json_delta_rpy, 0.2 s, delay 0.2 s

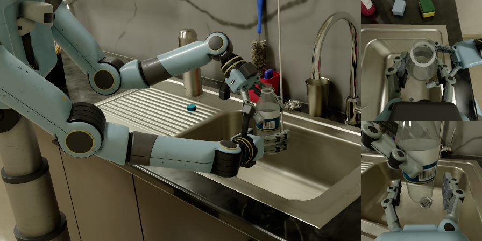R 640 53 104, 50 85 -20, 86 -51 0, 83. L 644 56 158, 50 -54 -68, -73 -68 0, 56. Camera 542 -1125 698, -10 91 -41, 99 5 -11

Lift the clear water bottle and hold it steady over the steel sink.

{"right": {"position": {"x": -0.2, "y": 0.7, "z": 0.2}}, "left": {"grip": 0.52}}
